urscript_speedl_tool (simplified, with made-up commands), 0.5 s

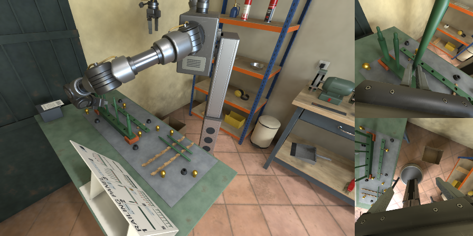R -144 203 1223, 0 100 0, 21 0 98, 110. L -412 559 878, 20 56 80, 97 0 -24, 11. Base. Camera 710, 3 60 80, 100 -6 0

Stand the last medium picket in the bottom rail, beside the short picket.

right: speedl(in_tool([0.000, 0.000, 0.000, 0.00, 0.00, 0.00]), a=5)
right: rq_move(0)
left: speedl(in_tool([-0.022, 0.001, 0.015, 0.00, 0.00, 0.00]), a=5)
left: rq_move(255)
set_base([0.000, 0.000, 0.000])
